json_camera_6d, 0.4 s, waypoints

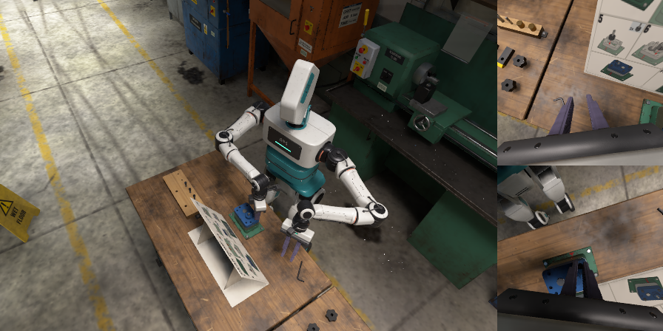R 39 242 1577, -5 66 75, 14 75 -65, 12. L 169 391 1418, -21 84 50, -86 -41 32, 32. Base. Camera 2310, 4 -66 -75
{"right": {"position": [0.039, 0.242, 1.577], "rotation": [0.989, -0.074, 0.125, 0.138, 0.747, -0.651], "gripper": 0.012}, "left": {"position": [0.169, 0.391, 1.418], "rotation": [-0.473, 0.362, -0.803, -0.855, -0.408, 0.319], "gripper": 0.032}, "base": [0.000, 0.000, 0.000]}

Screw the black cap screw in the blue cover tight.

{"right": {"position": [0.039, 0.242, 1.577], "rotation": [0.719, 0.540, -0.437, -0.693, 0.518, -0.501], "gripper": 0.008}, "left": {"position": [0.169, 0.391, 1.418], "rotation": [-0.473, 0.362, -0.803, -0.855, -0.408, 0.319], "gripper": 0.032}, "base": [0.000, 0.000, 0.000]}
